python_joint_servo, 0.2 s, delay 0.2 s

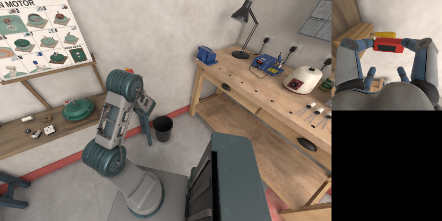R joints 22 83 36 127 -64 -43 -17, 325 -588 173, 45 -88 -12, -57 -39 72, 102, tips 0 -60 158, 61 0 158, 0 61 158, -62 0 158. Torso joints 510. Base. Head -78 48. Camera -43 85 701, 14 -66 -74, -98 -21 0
arm.servo_j([0.380, 1.442, 0.637, 2.221, -1.109, -0.749, -0.290])
arm.gripper.move(0.102)
arm.move_thumb(0.000, -0.060, 0.158)
arm.move_index(0.061, 0.000, 0.158)
arm.move_middle(0.000, 0.061, 0.158)
arm.move_ring(-0.062, 0.000, 0.158)
torso.move(0.510)
base.move(0.000, 0.000, 0.000)
head.move(-1.360, 0.831)

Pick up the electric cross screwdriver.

arm.servo_j([0.328, 1.420, 0.773, 2.120, -1.197, -0.882, -0.340])
arm.gripper.move(0.079)
arm.move_thumb(0.000, -0.047, 0.156)
arm.move_index(0.043, 0.000, 0.156)
arm.move_middle(0.000, 0.043, 0.156)
arm.move_ring(-0.044, 0.000, 0.156)
base.move(0.000, 0.000, 0.001)
head.move(-1.358, 0.831)
